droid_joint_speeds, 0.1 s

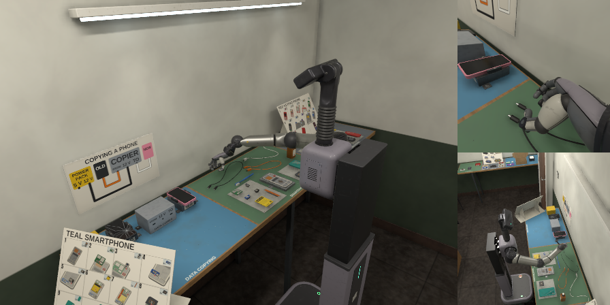R joints 73 19 103 60 90 46 -155, 630 64 99, -22 50 -84, 95 32 -5, 16, tips 14 20 90, 14 59 91, 5 37 62, -8 34 56. Torso joints 812. Base. Camera -450 1028 917, 64 -63 -44, -72 -69 -5

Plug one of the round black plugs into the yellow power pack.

[-0.08, 0.01, 0.06, -0.06, -0.02, -0.02, -0.17, 0.81, 0.000, 0.000, 0.000, 0.000, 0.000, 0.000, 0.000, 0.000, 0.000, 0.000, 0.000, 0.000, -0.001, 0.000, 0.000, 0.00]
